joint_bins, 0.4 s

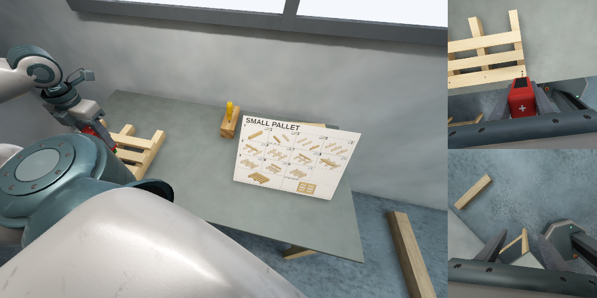R joints 109 89 -107 117 -89 91 -39, 423 -542 279, 0 0 -100, -91 40 0, 76. L joints 91 131 -89 138 91 -91 30, 154 578 275, 0 0 -100, 40 -92 0, 42. Torso joints 772. Base. Head 37 54. Camera 110 45 727, 47 36 -81, 61 -80 0

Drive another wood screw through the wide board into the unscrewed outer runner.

128 128 128 128 128 128 128 152 128 127 108 127 113 142 127 63 128 128 128 128 128 128
